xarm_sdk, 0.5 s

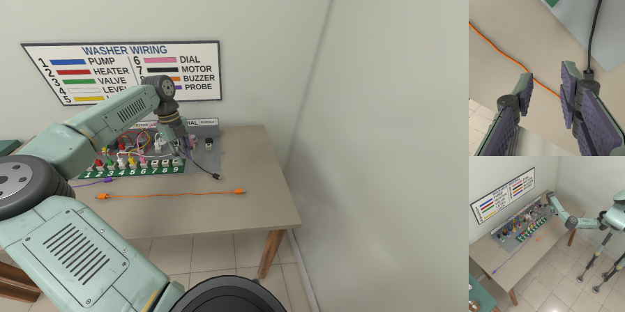R 723 133 124, -14 -13 -98, 69 -72 0, 29. Base. Head -5 42. Camera 239 -7 554, 74 -6 -67, -9 -100 0
arm.set_servo_cartesian([722.8, 133.4, 123.6, -179.8, 10.8, 43.9])
arm.set_gripper_position(206)
base.move(0.0, 0.0, 0.0)
head.move(-5.0, 41.9)

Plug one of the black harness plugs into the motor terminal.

arm.set_servo_cartesian([751.3, 60.9, 75.5, -180.2, 27.8, 56.3])
base.move(-0.1, 0.1, 0.0)
head.move(-5.1, 41.9)
